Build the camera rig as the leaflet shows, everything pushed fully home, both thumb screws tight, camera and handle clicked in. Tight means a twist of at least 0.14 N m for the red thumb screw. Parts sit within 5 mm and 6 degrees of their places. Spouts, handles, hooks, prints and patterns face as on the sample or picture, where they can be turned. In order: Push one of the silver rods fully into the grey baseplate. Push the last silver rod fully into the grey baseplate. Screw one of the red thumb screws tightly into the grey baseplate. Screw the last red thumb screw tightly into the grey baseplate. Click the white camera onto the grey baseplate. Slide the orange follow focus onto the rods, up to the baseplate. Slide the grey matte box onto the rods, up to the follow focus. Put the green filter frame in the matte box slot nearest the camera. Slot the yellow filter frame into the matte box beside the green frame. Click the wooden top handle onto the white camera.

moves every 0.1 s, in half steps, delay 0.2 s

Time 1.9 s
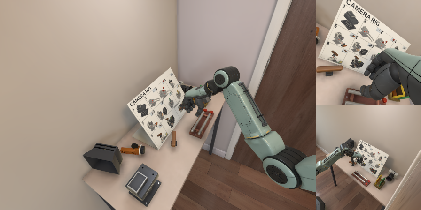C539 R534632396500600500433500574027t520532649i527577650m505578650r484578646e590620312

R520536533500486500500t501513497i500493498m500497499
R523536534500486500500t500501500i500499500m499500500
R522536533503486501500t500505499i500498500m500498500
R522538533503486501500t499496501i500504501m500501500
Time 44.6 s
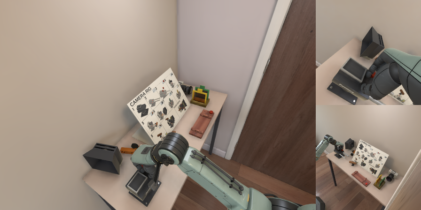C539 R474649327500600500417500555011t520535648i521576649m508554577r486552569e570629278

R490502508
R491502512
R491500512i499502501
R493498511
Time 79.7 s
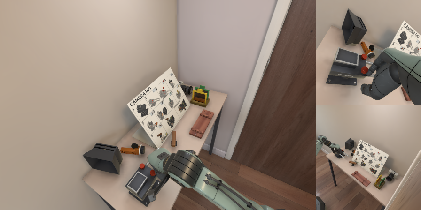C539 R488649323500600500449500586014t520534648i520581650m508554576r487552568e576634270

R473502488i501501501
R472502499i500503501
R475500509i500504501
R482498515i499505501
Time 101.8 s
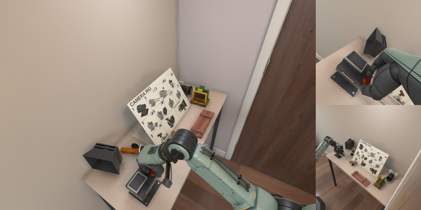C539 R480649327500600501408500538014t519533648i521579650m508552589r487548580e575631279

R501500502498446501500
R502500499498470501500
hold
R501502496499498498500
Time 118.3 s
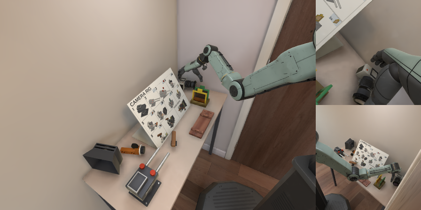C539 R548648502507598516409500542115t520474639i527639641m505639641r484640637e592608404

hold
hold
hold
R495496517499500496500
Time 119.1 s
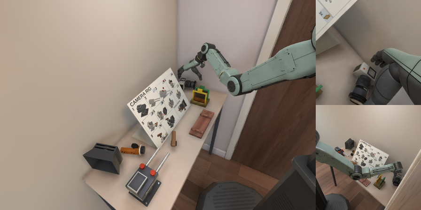C539 R548647507512598513410505543115t520474639i527639641m505639641r484640637e591605408

R497508529497502492500
R500518513
R499522503
R499516498
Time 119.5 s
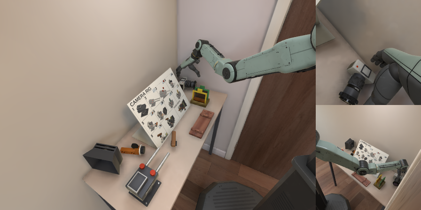C539 R546647516520598509411514544115t520474639i527639641m505639641r484640637e586592418

hold
hold
hold
R502512499
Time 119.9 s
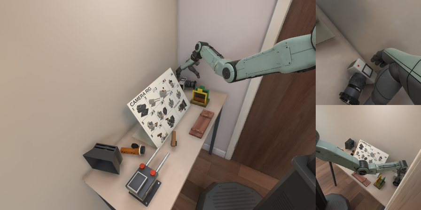C539 R546650516520598510411514544115t520474639i527639641m505639641r484640637e586592419

R500526500
R500534500
R500534500
R500532500
R500528500
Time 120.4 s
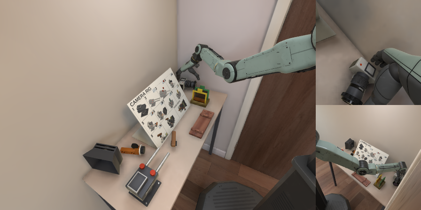C539 R546655516520598510411514544115t520474639i527639641m505639641r484640637e586592418

R500524500
R500518500
R500508500
hold
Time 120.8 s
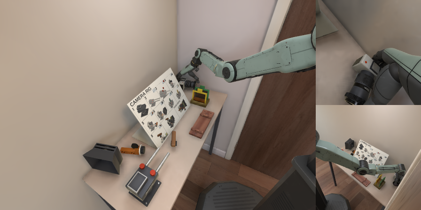C539 R546661516520598510411514544115t520474639i527639641m505639641r484640637e586592419

hold
Rt500503502i500496503m500497503r500496503
Rt500506504i500492505m500493505r500492505
Rt500510506i500489506m500490506r500489506
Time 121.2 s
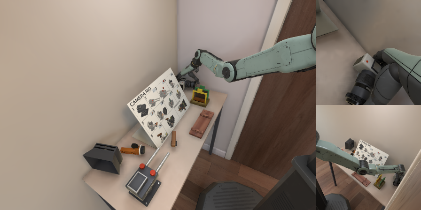C539 R546662516520598510411514544115t520474640i527639641m505639641r484640637e586592419

Rt500509506i500493505m500489506r500489505
Rt501500500i500499500m500500499r500495503
Rt501511502i500492502m500499499
Rt501527504i500483504m500494499
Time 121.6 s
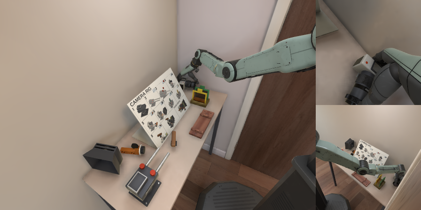C539 R546662516520598510411513544115t519477644i527632646m505628649r484627644e586592419

Rt501539505i500477505m500489501r500499500
Rr500491502
Rt501534504r500490502
hold
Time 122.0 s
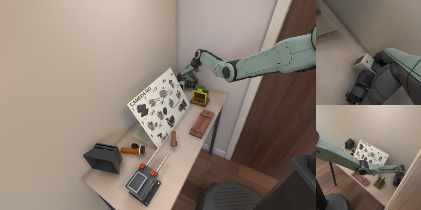C539 R547662516520598510411514544115t520483645i527629646m505629647r484629644e586592419

Rt499534504r500492502
hold
R500492500
R500470500
R501440497
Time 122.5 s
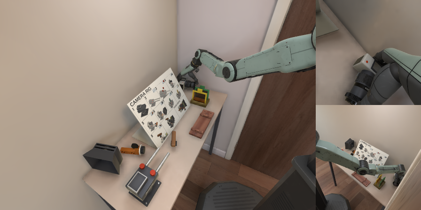C539 R547662516520598510411514544115t521483645i527629646m505629647r484628644e586592419

R504416488501500502500t496533503m500489501
R508412476
R512422462499502504500
R513434453500502506500
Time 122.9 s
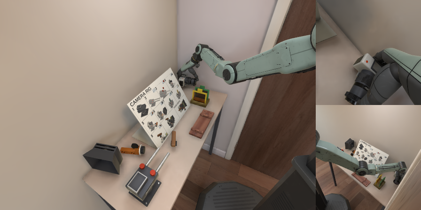C539 R547651515519598510411513543115t522483646i527630645m505629646r484629644e587594417

R514442442500500506500t495532503i500477506m501488502r501490502
R513446430498496507500
R513454415499492509500t494532503
R509460404500488511500
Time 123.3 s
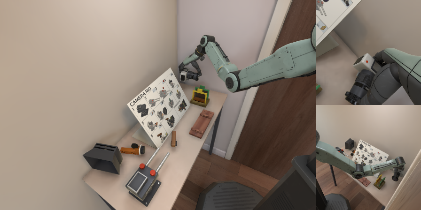C539 R549635504515598511411508544115t522483646i527630645m505630646r484629644e590603410

R505468399500484511500
R500474396500482511500
R494480394499482509500t495531503
R490482393499482509500
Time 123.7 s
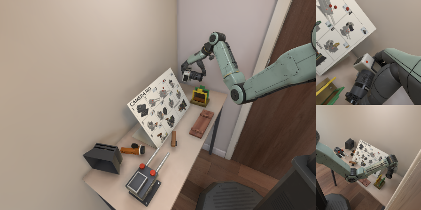C539 R551626484506599514407501536115t520483646i527630646m506630646r484629644e594613398

R486486393499482509500
R481490392500482506500
R477492393499480504500
R474494395501480504500
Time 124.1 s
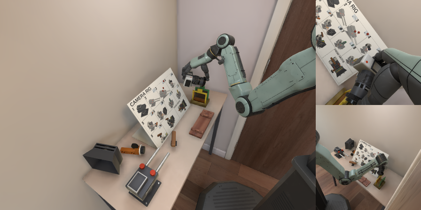C539 R549622460497599515403493522115t519483646i527630646m506630646r484629644e596621384

R470496396501480504500
R466498397501480504500
R464498398501478502500t496530503
R460498398503478501500
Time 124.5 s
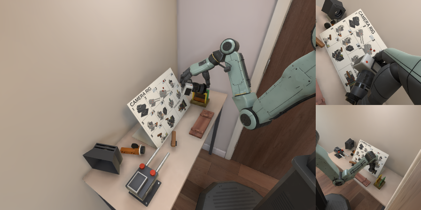C539 R543621437492598517401490508115t519483646i528630646m506629646r484629644e597626371

R456500399503480501500
R455500401502480499500
R453500402501478497500
R451502403501478497500
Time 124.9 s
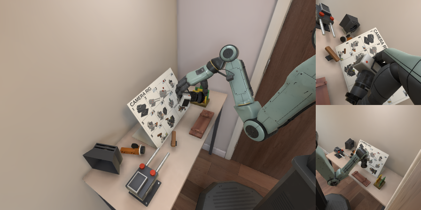C539 R534621414488598518401490492115t519483646i528630646m506629646r484629644e597629359

R447502404504478499500
R445502405503476497500t495529502m500487502
R443502405503476497500
R442500408503478497500
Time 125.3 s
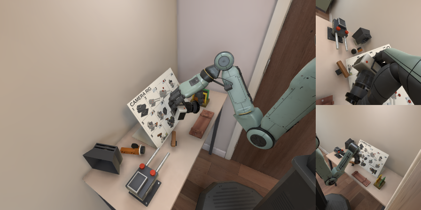C539 R523621393488597520403493476115t519483646i528630646m506629646r484629644e597631351

R438502409502478495500
R437502410501476496500
R435504411501476496500
R433504411502476493500t496528502r500489503
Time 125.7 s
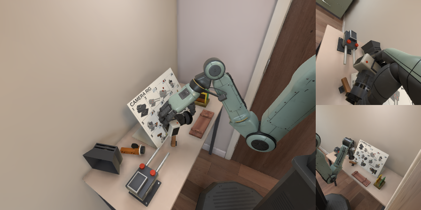C539 R511622372490597521409499459115t519483646i527630646m506630647r484629644e592630349

R431504412502476493500
R430504414502476493500
R428504417502474493500
R427504418502474493500t495527502r501488503
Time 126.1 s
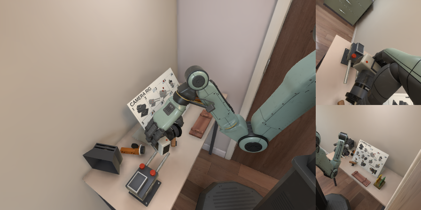C539 R496623353492597521418505444115t520483646i527630646m506630647r484629644e580628347

R428506421502474493500
R432508428502472493500
R444510443501476496500
R461510461501480497500
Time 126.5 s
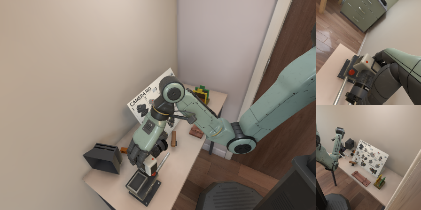C539 R481625335495597523431513429115t519483646i527630646m506629647r485629644e564622343

R478514480500486500500
R491522493
R499522498
hold
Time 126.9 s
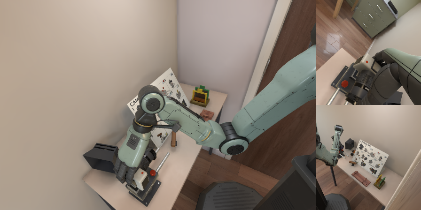C539 R472628325495597524443516420115t519483646i527630646m506629647r485629644e556618340

Rt495526502r500487503
hold
hold
R500504500501500497500
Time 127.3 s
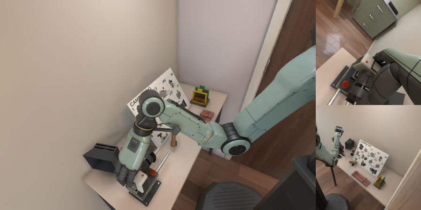C539 R472631325494597523443516419115t520483646i527630646m506629647r484629644e558619340

R500508500
R500510500501500497500
R500512500
R500512500
R500512500
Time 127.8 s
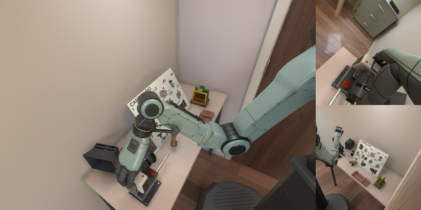C539 R472633325496597524443517419115t520483646i527630646m506629647r484629644e558619340

R500512500
R500516500
R500516500500500500500
hold
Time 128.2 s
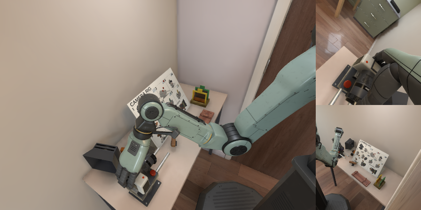C539 R472635325496597524443518419115t519483646i527630646m506629647r484629645e559620340

Rt497526502i500477505m500486502
hold
R499516503
R499522503
R499526503
R499528503t501536503m500490501r500493502
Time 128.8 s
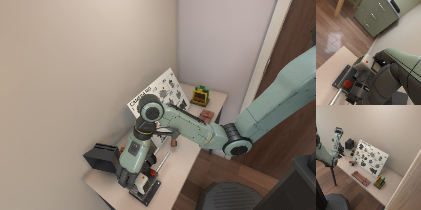C539 R472635325495597525443518420115t519483646i527629646m505629647r484628645e559620340

hold
R498526501
hold
R498524501t501528504i500483504m500493501r500494501
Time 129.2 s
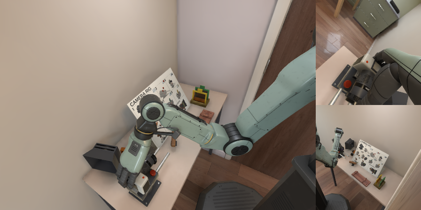C539 R472635325495597524443517419115t520483646i527629646m505629646r484629645e559620340

R498514501t500509502i500495502m500497500r500498501
R500502500498500501500t500500499i500501500m500501500r500501500
R500498500t500499500
Rt500499499i500500499m500501499r500501499
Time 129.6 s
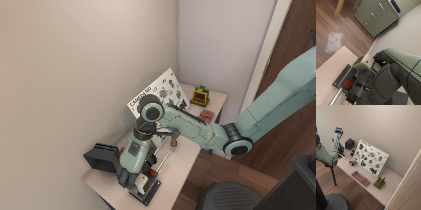C539 R472635325495597525443518420115t520483646i527630645m505630646r484629644e559620340

Ri500500499m500501499
Rt500499499i500503498m500503498r500503498
Rt500493495i500509494m500507495r500508495
Rt499492495i500510494m500507496r500509494
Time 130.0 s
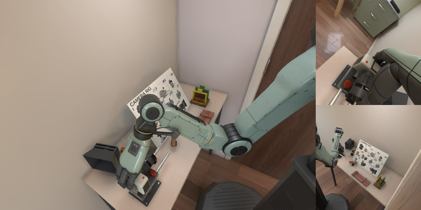C539 R472635325495597524443517419115t520480644i527631644m505631645r484631644e559620340

Rt499495496i500506496m500505498
R502496499i500501500
R502478499
R499458498t500502501i500501500m500499501r500497502
